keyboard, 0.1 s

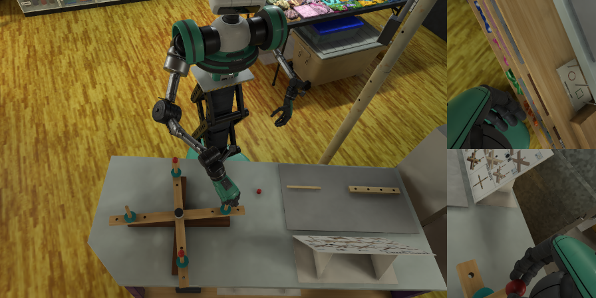R 100 1025 513, -1 100 2, 72 1 -70, 14, tips 16 32 124, 24 60 126, 7 62 125, -10 43 56, -22 42 51. L 375 1162 1064, -79 42 -45, -57 -77 29, 52, tips 15 -13 124, 21 -80 125, 4 -81 125, -12 -80 121, -27 -83 110. Base. Camera 2077, 6 80 59, 100 -8 0

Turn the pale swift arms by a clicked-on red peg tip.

R> r1 s4 x14
